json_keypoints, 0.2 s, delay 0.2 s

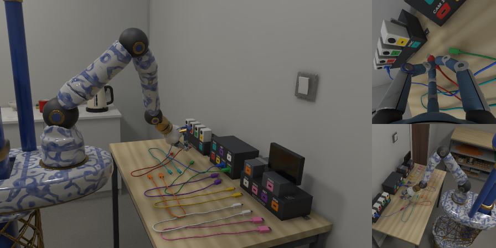R 575 134 74, 68 24 -69, -64 -24 -73, 6, tips 0 -5 143, 15 2 146, -13 2 146. Base. Camera 59 -1050 547, 38 88 -27, 92 -39 4
{"arm": {"points": [492.6, 104.3, 156.7, 583.1, 136.6, 83.6, 566.6, 130.5, 65.0], "thumb": [0.0, -4.6, 142.8], "index": [14.6, 2.0, 146.0], "middle": [-12.8, 2.3, 145.6]}, "base": [0.0, 0.0, 0.000]}

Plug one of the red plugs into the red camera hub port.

{"arm": {"points": [526.8, 76.3, 133.5, 622.8, 74.1, 60.8, 609.4, 74.0, 45.9], "thumb": [0.0, 0.8, 139.7], "index": [-4.4, -2.6, 136.7], "middle": [5.3, -3.5, 136.0]}}
